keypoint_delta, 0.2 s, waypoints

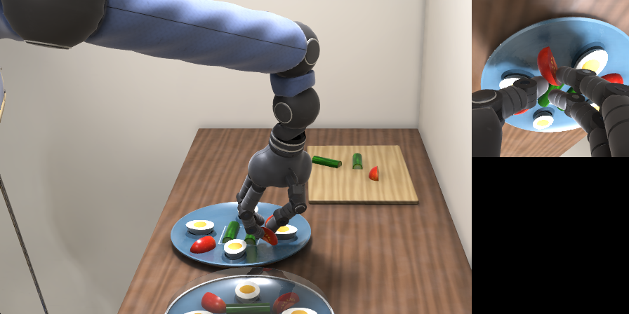R 35 617 1244, -19 94 28, -96 -12 -25, 3, tips 0 -14 176, 15 16 178, -15 8 177. Base. Camera 1529, -1 36 93, 100 3 0

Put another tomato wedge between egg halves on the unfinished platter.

R501510500493499497502500498t500502499i500497499m500500500 B500500500
